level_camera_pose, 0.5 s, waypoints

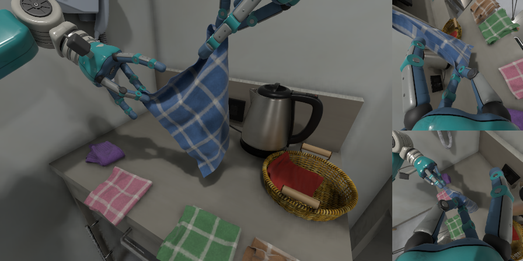R 42 9 318, -55 63 55, 73 68 -4, 0, tips 0 -2 124, 75 0 122, 0 6 127, -75 0 122. L -104 137 362, 79 60 -12, -27 18 -95, 0, tips 0 8 126, 75 0 122, 0 -1 125, -75 0 122. Base. Head 17 32. Camera 507, 0 52 85, 100 0 0
R511502329445563555573568496000t500500500i500500500m500500500r500500500 L474534340579560488473518405000t500500500i500500500m500500500r500500500 B500500500 E500500

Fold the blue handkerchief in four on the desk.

R511505328436555554551583476000t500518487m500468479r499500500 L472532342571570493469521407000t500478486i501500500m500526483
